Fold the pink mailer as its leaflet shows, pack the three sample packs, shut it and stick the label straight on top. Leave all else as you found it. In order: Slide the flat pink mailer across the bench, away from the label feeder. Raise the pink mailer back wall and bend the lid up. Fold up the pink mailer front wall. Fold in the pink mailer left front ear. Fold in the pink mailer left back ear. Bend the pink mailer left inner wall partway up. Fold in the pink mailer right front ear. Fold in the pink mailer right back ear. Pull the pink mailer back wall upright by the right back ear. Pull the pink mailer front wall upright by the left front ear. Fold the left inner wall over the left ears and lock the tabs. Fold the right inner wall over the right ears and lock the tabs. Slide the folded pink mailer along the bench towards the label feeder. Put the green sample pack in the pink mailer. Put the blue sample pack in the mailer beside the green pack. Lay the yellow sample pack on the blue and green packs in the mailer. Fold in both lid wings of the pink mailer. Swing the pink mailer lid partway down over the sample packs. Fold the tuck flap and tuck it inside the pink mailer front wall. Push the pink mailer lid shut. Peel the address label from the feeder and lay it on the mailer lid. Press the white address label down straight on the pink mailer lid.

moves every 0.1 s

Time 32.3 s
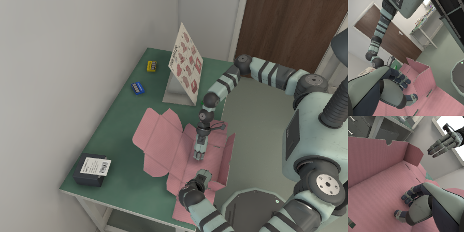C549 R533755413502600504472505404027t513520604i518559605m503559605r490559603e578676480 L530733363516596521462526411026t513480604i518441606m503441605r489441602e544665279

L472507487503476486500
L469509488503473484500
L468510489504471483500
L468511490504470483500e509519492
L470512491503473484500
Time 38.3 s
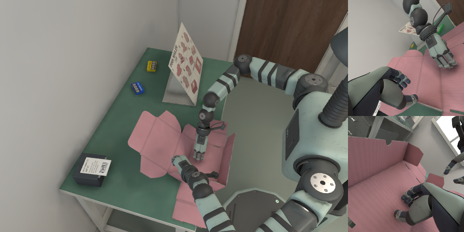C549 R533755413502600504472504404027t513520604i518559606m504559605r490559603e578676480 L508729379487595528541531414031t513482604i518439606m503438605r490438602e544673279

L521496448512513505500
L526497442516514505500
L529497444518514505500
L535502449521512506500
Rm499500500 L541510458524509505500
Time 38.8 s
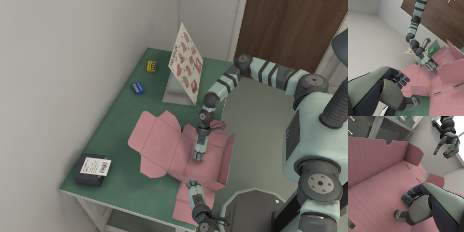C549 R533755413502600504472505404027t513520604i517559605m504559605r490559603e578676480 L522727352488581557517558421040t513487604i518434605m503434605r490434602e571670259

Ri500500501m499499501 L543519465524507504500
L540525473522505503500
L537529478520503503500
L530531482517502502500e481538514
L521532486513501502500e485547517
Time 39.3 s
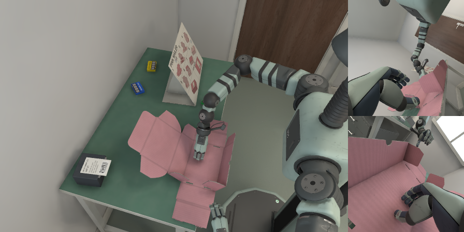C549 R533755413502600504472505404026t513520604i517558605m503558605r490559603e578676480 L542739337489553584508585447040t513487604i518434605m503434605r490434602e571679260

Rm500501500 L515533489510500501500e493553520
L514532491509500501500e505558521
L511531493507496502500e522554517
Ri500501501 L505530494504490501500e534545512
L502529493503487501500e540540513
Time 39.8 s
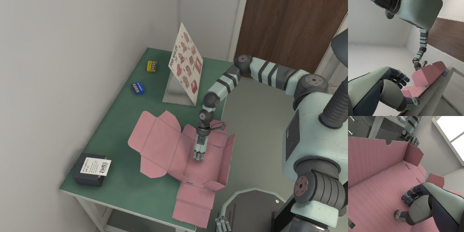C549 R533755413502600504472505404026t513520604i517559605m503559605r490559603e578676480 L547756332483541590508591460040t513487604i518434605m503434605r490434602e577706269

L501529493502487501500e541540517
L499531494502487501500e541540526
L493537497501488500500e537541536
L487537502500491500500e523534539
L479524509500495500500e501521529
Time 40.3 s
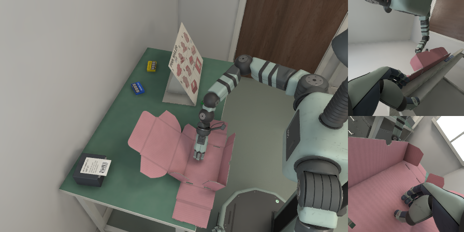C549 R533755413502600504472505404027t513520604i518559606m503559605r490559603e578676480 L545773330465538586515593465040t513487604i518434605m503434605r490434602e596726284

L474509514500498500500e486509517
L478498512e483501505
L485489507499501500500e485491489
Ri500501500 L491472501498504500500e481471464
L496459498497507499500e474453450
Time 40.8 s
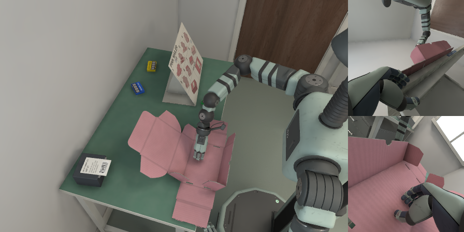C549 R533755413502600504472505404027t513520604i518559606m503559605r490559603e578676480 L535771335465538586514592465040t513487604i518434605m503434605r490434602e588724282

L499455499496508498500e470444453
Ri500500501 L500458504495509498500
L500458510494510499500
L500460515493511498500
L500462519492511498500
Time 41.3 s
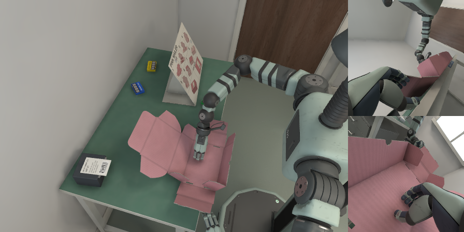C549 R533755413502600504472505404026t513520604i518558605m503559605r490559603e578676480 L535749337481548586511588454040t513487604i518434605m503435605r490434602e574694264

L501464524491512499500
L501467529490512499500
L502471532489511499500
L504475535489511499500
L507480537488510499500
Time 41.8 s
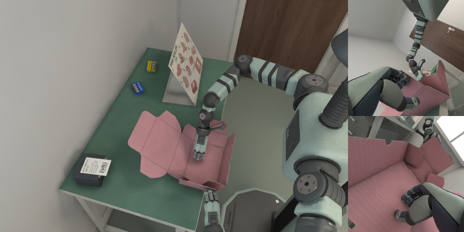C549 R533755413502600504472505404026t513520604i518558605m503559605r490559603e578676480 L536734352498563578501578437039t513487604i518436605m503434605r490434602e570678260

L509486538489508500500
L509492534490506500500i500498500
L507496523493504500500
L504499506497501500500
L501503481501499500500i500497500
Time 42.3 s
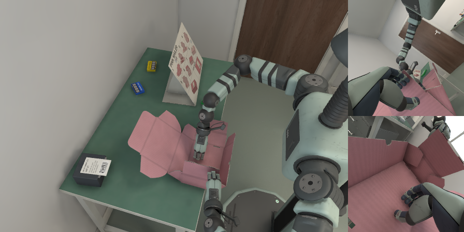C549 R533755413502600504472505404026t513520604i518559605m503559605r490559603e578676480 L540730364505573568495568427039t513487604i517435605m503434605r490434602e566678262

L502505461503497500500
L508506453503496500500
R504509505 L516505457501497500500
R504506506i499501500 L523503466499497500500i500501500
R504500506 L524495483495498500500
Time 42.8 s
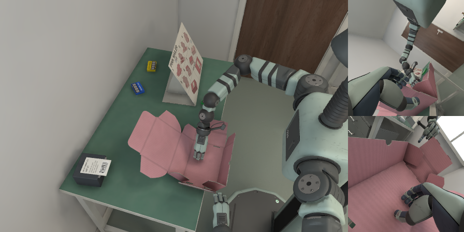C549 R533755413502600505472505404027t513520604i518560606m503559605r490559603e578676481 L545732343501571570499570429041t513487604i517433605m503434605r490434602e578668256

R504491506e500498501 L513476512488502500500e512477497
R503480505e504491505 L501463539480505500500
R504471506499501502500i501499500e508484510 L494469554475507501500
R506465509495502502500e518482517 L487482558474508502500
R511461514489504504500e532488527 L478495556476507503500e422543543
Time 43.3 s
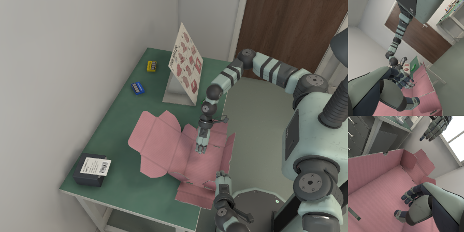C549 R535744417501600504470504405027t513520604i518559605m503559605r490559603e583670485 L546721361505591541491542410040t513487604i517434605m503434605r490434602e570670259

R516460520485505505500e547494533 L471504555478507504500e416524561
R528466525482506507500 L474512550479508504500e425505569
R540473528479507508500 L479517544480508504500e440499572
R552481528478508509500 L486530533481507505500
R559487524479508509500 L492545524483507505500
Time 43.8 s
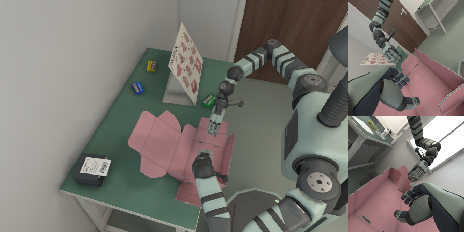C549 R550728428487595471461468413027t513520604i518559605m503559605r490559603e619670502 L532729384502600505477505403040t513487604i517434605m503434605r490434602e535676293

R557496515482507509500 L497551514488505503500
R551506506485505507500 L499548508494503502500e495521525
R546517500488504506500 L499540504
R545525498489503506500 L500533502
R543531499490503505500 L501523501
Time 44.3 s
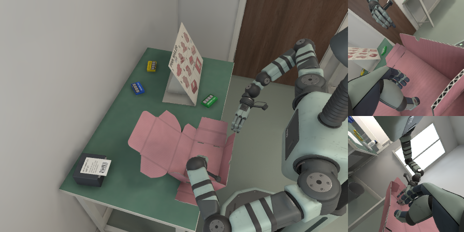C549 R576731431471581449460441430027t513520604i518559605m503559605r490559603e651669500 L531752388498600493472493404040t513487604i517434605m503434605r490434602e532685305

R540534499492502504500 L502516500
R533531498494501504500 L501509500
R523526498496501503500 L500506499
R513517498 L500507498
R505507499499500500500
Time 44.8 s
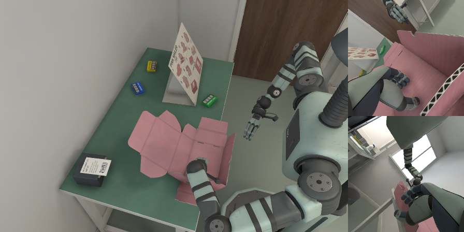C549 R591745431464573442462432437027t513520604i518559605m503559605r490559603e649672500 L531756389498600495472494404038t513487604i518436605m503436605r490434602e532687306

hold
Li500497501
Lm500497501
Li500496501
hold
R499500499 Li499495501m500496501
hold
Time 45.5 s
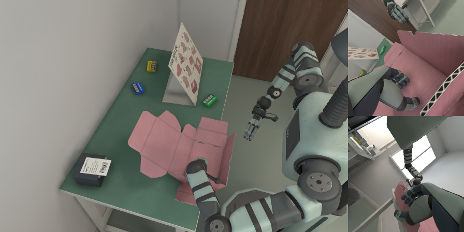C549 R591746431465573442462432438027t513520604i518559605m503559605r490559603e649672500 L531756389498600495472495404038t513487604i518436605m504435605r490434602e533687306

hold
Li499494501
Lm499496502
R498503499 Li499494502
R494514499 L501508497
R489523500 Li499493501m500496501
R484524501
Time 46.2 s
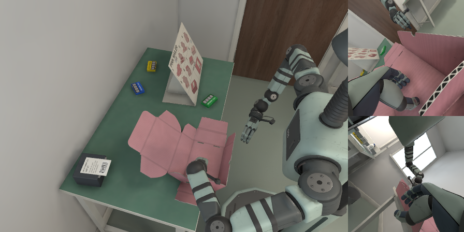C549 R588752431465573442462432438027t513520604i518559605m503559605r490559603e643676501 L531756389498600496472495404039t513487604i517436606m503434606r490434602e533687305

R482517504
R483505511501499500500 L500509497i500492500
R485495518501497500500
R484490520501496499500 Li499491500
R482489517502496499500 L501509498
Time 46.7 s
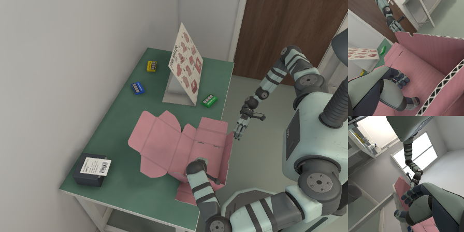C549 R579752438468574441464433435027t513520604i518559605m503559605r490559603e638678501 L531756389498600496472495404040t513487604i518435605m503434605r490434602e533687305

R479489511503496499500
R476490505503495498500r500500499
R474491501504494498500
R473492499505493497500 Li499490501
R473494495507493497500r499502500e479501500
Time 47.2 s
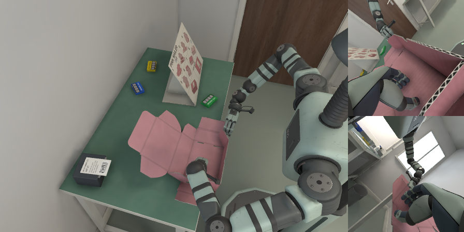C549 R567748440477579444469439427027t513520604i518559605m503559605r490558601e631676502 L531756389498600496472495404039t513487604i518436605m503434605r490434602e533687305

R474495490508492497500 Lm500497501
R478497485509491497500
R480497481510490497500r500502501 Li499489500
R483499478511488497500
R487499475513486497500 Lm500498501
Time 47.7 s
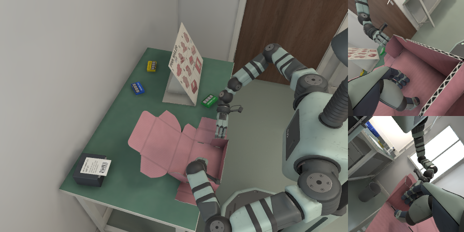C549 R557747431491589456482455413026t513520604i518559605m503558605r489560602e615675501 L531756389499600496472495404040t513487604i518435605m503434605r490434602e533687305

R493500472515487497500r500499500
R499501471516488498500 Li499488500
R504503476514491499500
R506504481510494499500e482499492
R506504487506497500500e490502495
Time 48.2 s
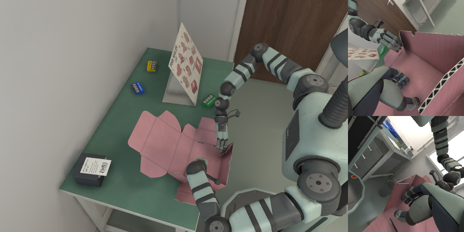C549 R557749420499597477496477403026t513520604i518557605m503559605r489559602e599671496 L531756389498600496472496404041t513487604i517433605m503434605r490434602e533687305

R505503491503498500500i500502500 Li499490501
R503502496i500503500
R501500499 Li499492501m500499502
R497495503
R495489507
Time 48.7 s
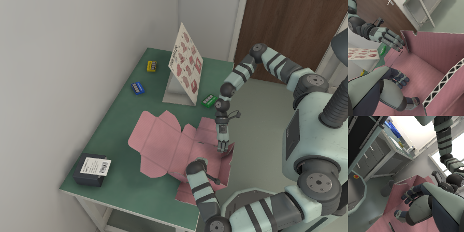C549 R558748419499598479498479402027t513520604i518559605m503559605r489559602e597671495 L531756389499600496472496404041t513487604i517433606m504434606r490434602e533687305

R494480513 Li500493500
R494470518
R496460522 Lm499499501
R499460523i500499500 Li500493500
R499475524499503498500
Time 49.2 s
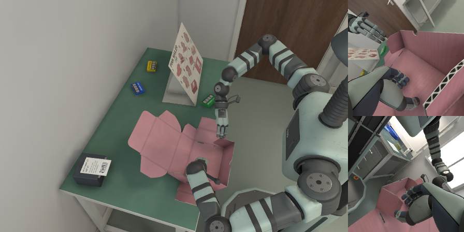C549 R556731429499598479497479402027t513520604i518559605m503559605r489559602e605662498 L531756389498600496472496404040t513487604i517433606m503434606r490434602e533687305

R496491526498506496500 Li500494500m499498500
R491501528496512493500
R487505529493517491500
R484508530491522488500
R481509531490525486500 Li500495501
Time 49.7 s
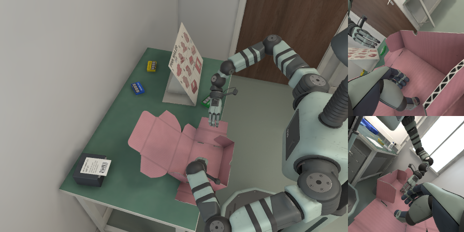C549 R550732444507594467466471411027t513520604i518559605m503559605r489559602e612664500 L531756389499600496472496404041t513487604i517433605m503434605r490434602e533687305

R478510531490528485500e507517502
R476511529489529485500
R476513527489529485500 Lm500499501
R478512523491525487500 Li500495501
R487507512495514493500 Lm501499501
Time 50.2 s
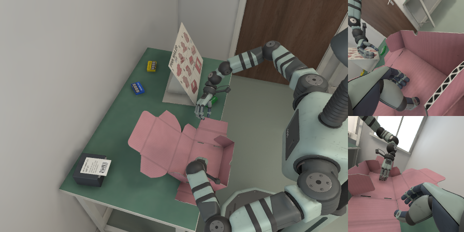C549 R538738457509584446422472443027t513520604i518559605m503559605r489559602e614672501 L531756389499600496472496404040t513487604i518434606m503434605r490434602e533687305

R496502503498505498500 Li500495500
hold
hold
hold
R490506506497508495500 Li499496501
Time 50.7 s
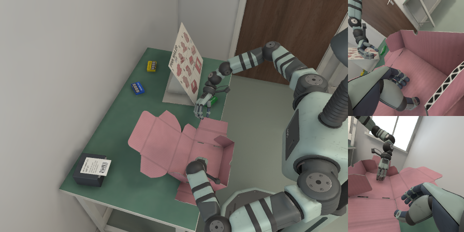C549 R538738458509583445421472446027t513520604i518559605m503559605r489559602e614673501 L531756389498600496472496404040t513487604i518434605m503434605r490434602e533687305

R479513513494516491500
R475517514494517491500
R476518509495512494500
R477522504498507497500 L501509496
R478527499
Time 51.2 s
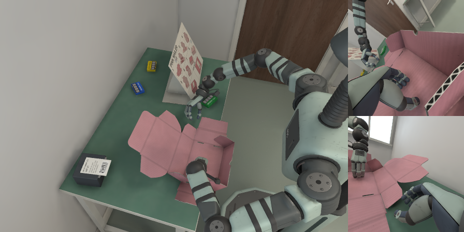C549 R525748463505577437408479467027t513520604i518559605m503559605r489559602e606680497 L531756389498600496472496404040t513487604i518434605m503435605r490434602e533687305

R481526495 Li499496500
R484520490500500500500 Lm500498500
R488512482
R493505475501500501500
R505501480503498504500 Li499497501
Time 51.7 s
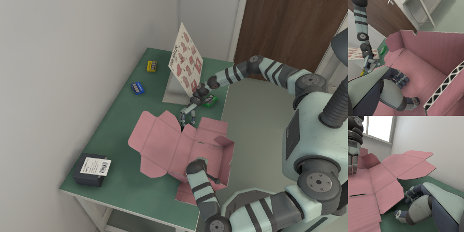C549 R518754455504578437409477466027t513520604i518559605m503559605r490556601e598686492 L531756389498600496472496404040t513487604i518434605m503434605r490434602e533687305

R515496490506497509500r500504502
R521490496509497514500r500503501e530491515
R523484496511498518500r500501500e536490516
R523483490512498520500e536491513 Li499497501m500499501
R520483485513499519500r500499500 Li499497501
